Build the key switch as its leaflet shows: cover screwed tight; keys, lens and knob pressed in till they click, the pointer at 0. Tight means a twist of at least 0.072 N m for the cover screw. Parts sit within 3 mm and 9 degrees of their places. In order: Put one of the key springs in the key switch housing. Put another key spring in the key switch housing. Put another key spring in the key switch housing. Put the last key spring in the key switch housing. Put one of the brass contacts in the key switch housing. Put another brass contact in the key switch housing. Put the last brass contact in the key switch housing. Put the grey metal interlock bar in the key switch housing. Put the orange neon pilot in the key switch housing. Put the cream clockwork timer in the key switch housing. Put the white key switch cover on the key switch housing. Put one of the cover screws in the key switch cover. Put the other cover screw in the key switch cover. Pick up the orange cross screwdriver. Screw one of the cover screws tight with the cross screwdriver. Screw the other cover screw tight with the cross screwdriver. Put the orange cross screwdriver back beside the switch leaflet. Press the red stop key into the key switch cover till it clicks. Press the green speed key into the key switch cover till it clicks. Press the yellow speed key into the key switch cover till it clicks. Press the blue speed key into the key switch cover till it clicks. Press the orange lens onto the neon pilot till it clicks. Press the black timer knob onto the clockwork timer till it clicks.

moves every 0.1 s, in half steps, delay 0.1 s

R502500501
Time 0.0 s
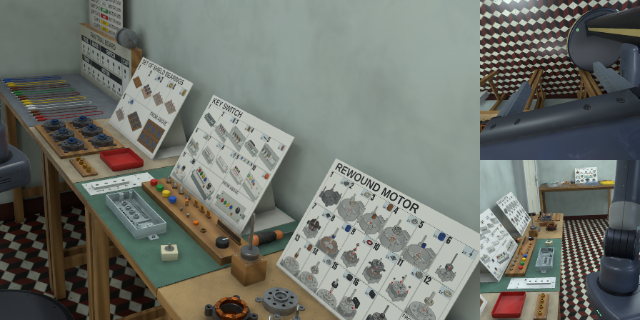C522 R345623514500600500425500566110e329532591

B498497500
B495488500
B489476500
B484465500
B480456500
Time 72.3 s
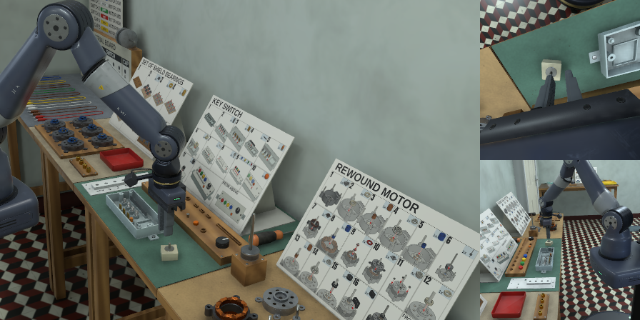C522 R468672538500600500445500584020e409551548

R510516490
R501508498
hold
hold
hold
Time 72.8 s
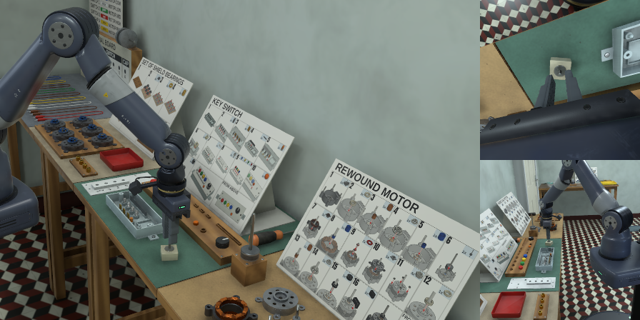C522 R470675536500600500445500584020e412555546

hold
R499508502
R500520500
R500524500
R500520500
R497512500
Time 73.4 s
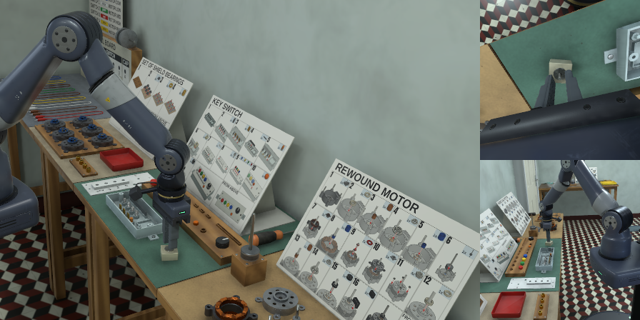C522 R470679536500600500445500584020e414557546

hold
hold
R500498500500500500480
hold
hold
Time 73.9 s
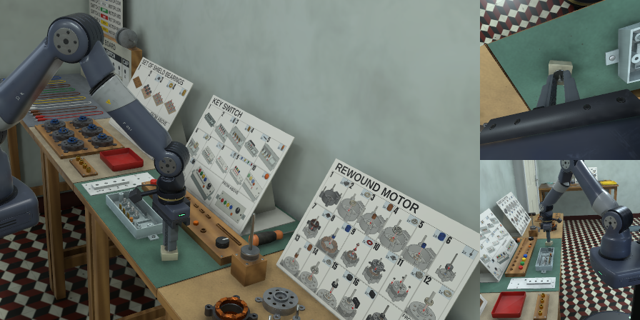C522 R470680536500600500445500584011e415557546

hold
R497496500
R497486500
R498470503500498500500
R491450516500494500500
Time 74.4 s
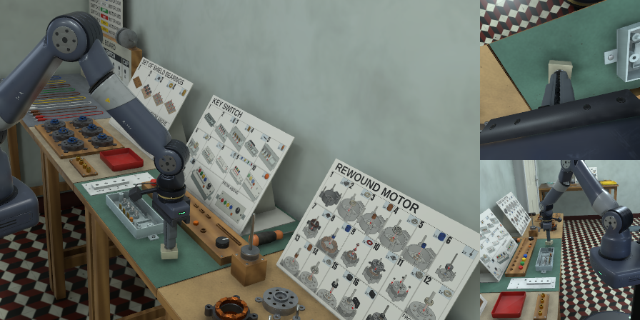C522 R470678536500600500445500584005e414557546

R481434530500490500500
R465444556500482500500
R454466578500474500500
R448484590500470500500
R447494592500470500500
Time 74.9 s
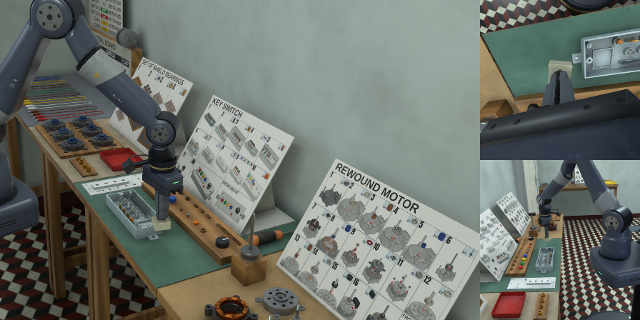C522 R462665550501600499432501574005e404547553

R448502586502472501500
R456508572502476501500
R472526546502486501500
R485544524500492500500
R494544508
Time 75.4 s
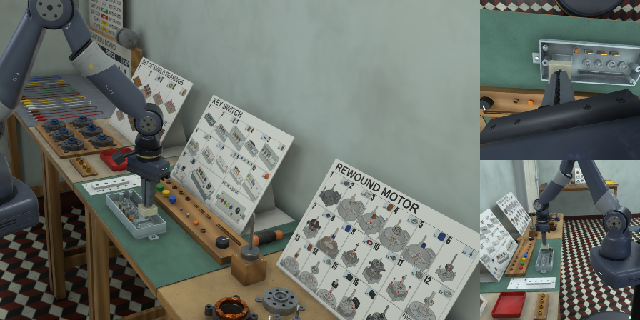C522 R452669569500600500419500558005e399543562

R499532502
R501516498
hold
hold
hold
R497502500
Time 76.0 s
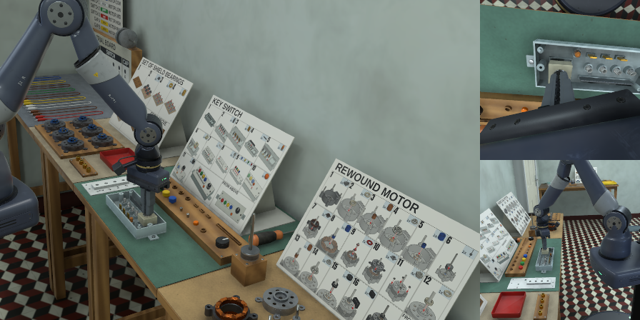C522 R452675570501600500418501557005e404547564

R497506500500502500500
R500508500
R500510500
R500510500
R500510500
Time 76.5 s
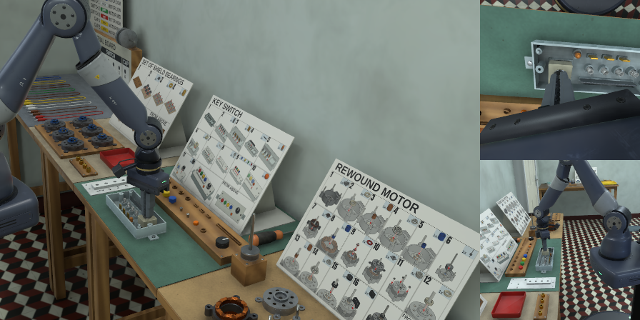C522 R451678570500600499419501558005e405548564

R500506500
R498502499
hold
hold
R498500499500500500511
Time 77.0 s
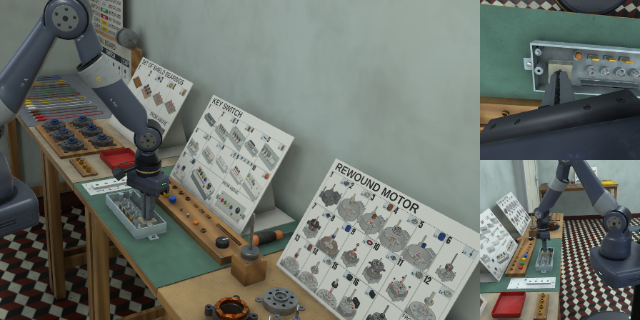C522 R452679570501600500418501558005e406549564

hold
hold
hold
R500494500
R500482500
R497470505500502500528
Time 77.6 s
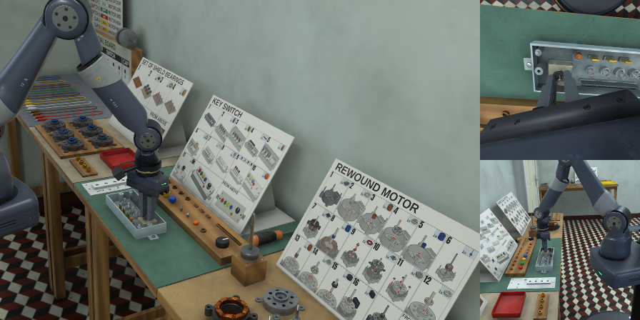C522 R452678570500600500418501558016e406549564

R491462513
R481468530500506500500
R470482555500510500500
R461494573500512500500
R455498583502514501500
